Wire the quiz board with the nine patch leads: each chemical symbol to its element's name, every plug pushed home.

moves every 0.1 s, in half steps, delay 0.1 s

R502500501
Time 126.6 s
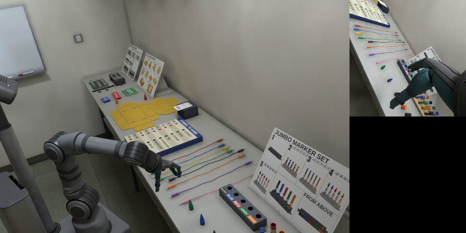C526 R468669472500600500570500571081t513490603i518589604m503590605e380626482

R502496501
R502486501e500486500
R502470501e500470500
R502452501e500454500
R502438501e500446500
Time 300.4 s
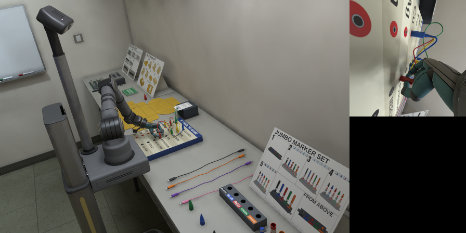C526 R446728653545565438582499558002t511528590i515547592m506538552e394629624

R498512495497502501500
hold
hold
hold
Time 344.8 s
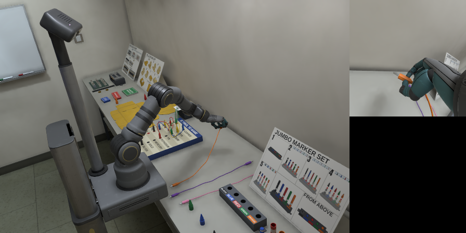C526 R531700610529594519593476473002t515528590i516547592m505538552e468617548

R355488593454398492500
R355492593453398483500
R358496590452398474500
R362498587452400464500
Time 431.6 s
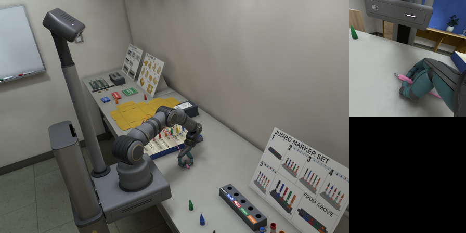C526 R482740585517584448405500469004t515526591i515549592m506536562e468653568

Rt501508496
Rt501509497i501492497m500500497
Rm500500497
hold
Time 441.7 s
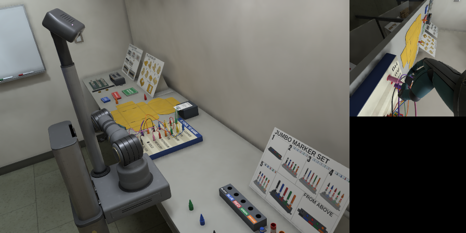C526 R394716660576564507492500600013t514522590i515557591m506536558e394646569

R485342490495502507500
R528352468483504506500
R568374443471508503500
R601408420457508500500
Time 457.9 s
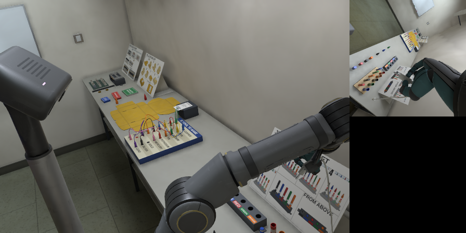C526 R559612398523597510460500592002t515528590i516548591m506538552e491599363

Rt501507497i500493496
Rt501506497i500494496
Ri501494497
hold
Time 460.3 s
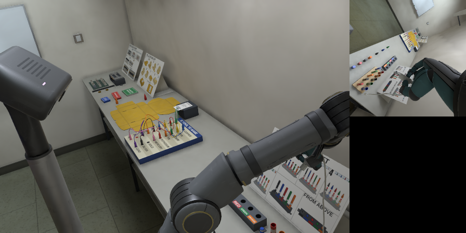C526 R560610398524597510460500592003t515528590i516548591m506538552e494600363

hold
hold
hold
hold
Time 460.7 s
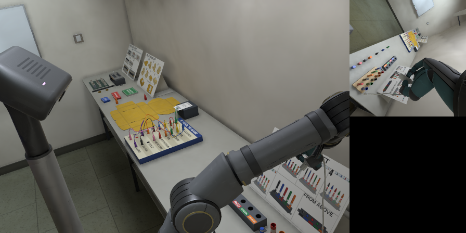C526 R560610398524597510460500592003t515528590i516548591m506538552e494600363

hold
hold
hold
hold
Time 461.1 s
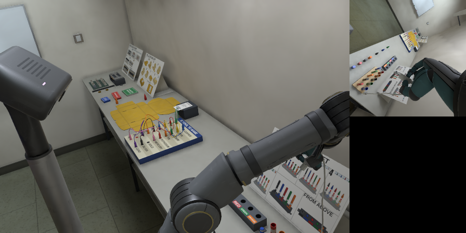C526 R560610398524597510460500592003t515528590i516548591m506538552e494600363

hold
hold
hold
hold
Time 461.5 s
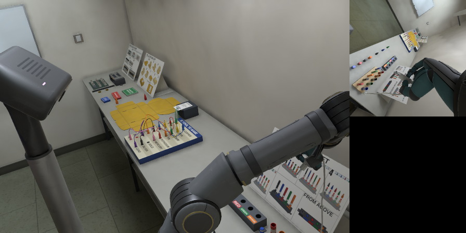C526 R560610398524597510460500592003t515528590i516548591m506538552e494600363

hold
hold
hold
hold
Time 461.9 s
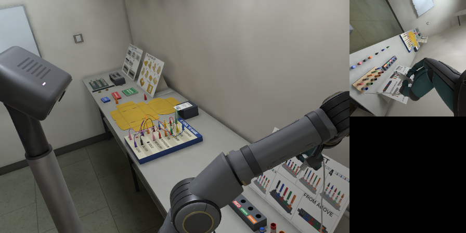C526 R560610398524597510460500592003t515528590i516548591m506538552e494600363

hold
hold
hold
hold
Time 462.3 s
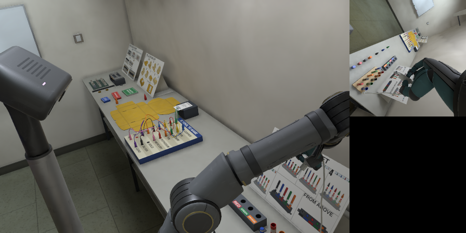C526 R560610398524597510460500592003t515528590i516548591m506538552e494600363

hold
B500502500
B501507500
B502514500
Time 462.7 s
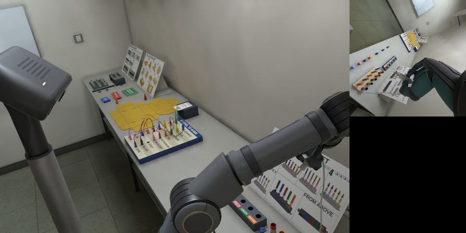C526 R560610398523597510460500592003t515528590i516548591m506538552e494600364

B502520500
B503526500
B504532500
B505538500
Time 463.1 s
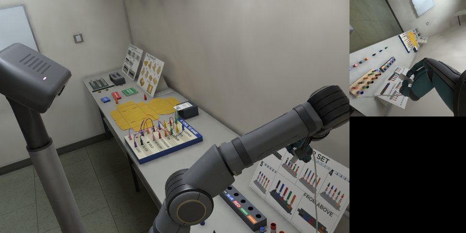C526 R557610407524597510460500592003t515528590i516548591m506538552e491600371

B505543500
B506548500
B506553500
B507557500
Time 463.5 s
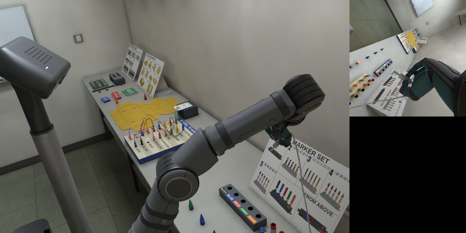C526 R551610426524597510460500592003t515528590i516548591m506538552e486600389

B507560500
B508564500
B508567499
B508569499
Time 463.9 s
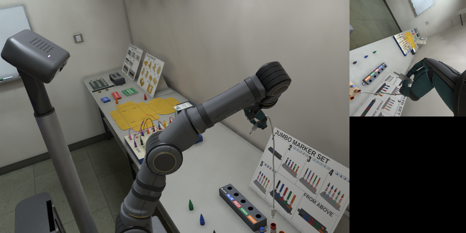C526 R543610451524597510460500592003t515528590i516548591m506538552e477600413

B508571500
B509573500
B509574500
B509574500
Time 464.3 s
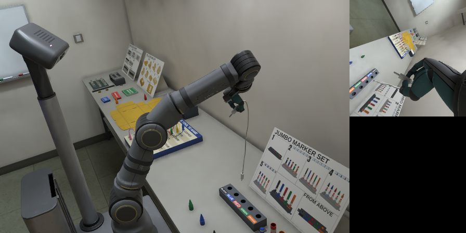C526 R533610481524597510460500592003t515528590i516548591m506538552e468600442

B509573500
B509572500
B508571500
B508569500
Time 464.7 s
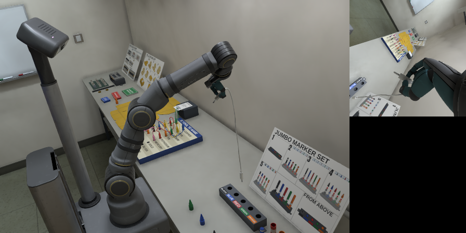C526 R523610511524597510460500592003t515528590i516548591m506538552e458600473

B508566500
B508563500
B507560500
B507557500
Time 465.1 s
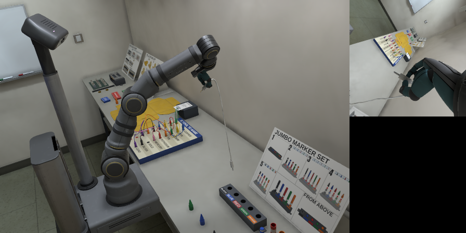C526 R514610538524597510460500592003t515528590i516548591m506538552e449600500

B506552500
B506547500
B505542499
B504537499
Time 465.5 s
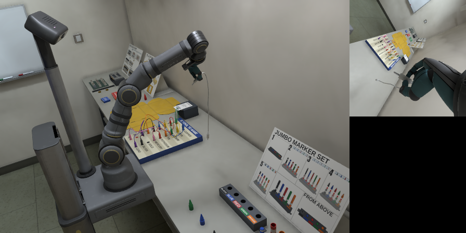C526 R508610559524597510460500592003t515528590i516548591m506538552e442600522

B504531500
B503525500
Rt501506498i501493496 B502519500
B501513500
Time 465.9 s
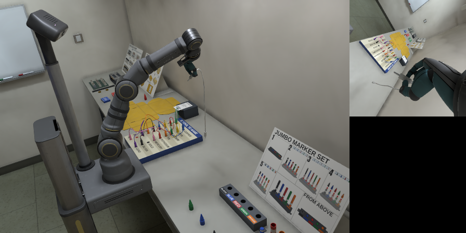C526 R504610571524597510460500592003t515528590i516548591m506538552e438600535

B501506500
hold
hold
hold
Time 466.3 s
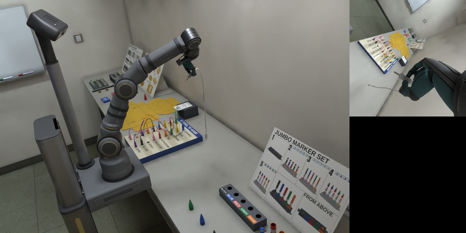C526 R503610573524597510460500592003t515528590i515548591m506538552e437600539

hold
hold
hold
hold
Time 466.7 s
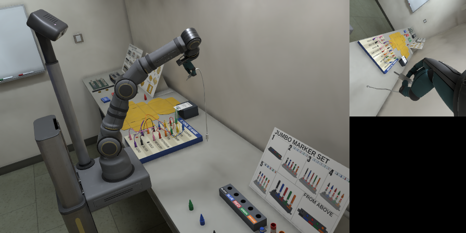C526 R503610573524597510460500592003t515528590i515548591m506538552e437600539

hold
hold
hold
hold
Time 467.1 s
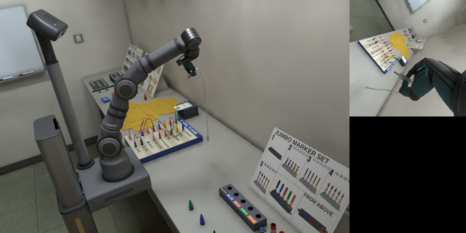C526 R503610573524597510460500592003t515528590i515548591m506538552e437600539

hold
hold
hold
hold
